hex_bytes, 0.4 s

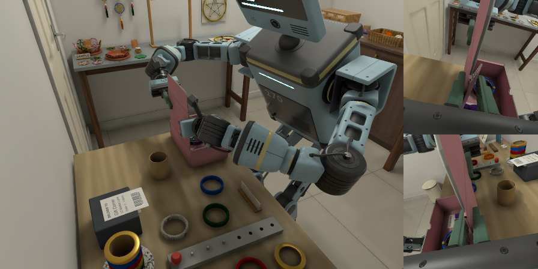R -107 460 877, 39 38 -84, -91 1 -42, 9. L -46 458 754, -38 37 85, 91 0 41, 19. Base. Camera 626, 0 56 83, 100 0 0

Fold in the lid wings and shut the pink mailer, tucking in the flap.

800800800800800800FEE8007D380680A806808FCF800800800
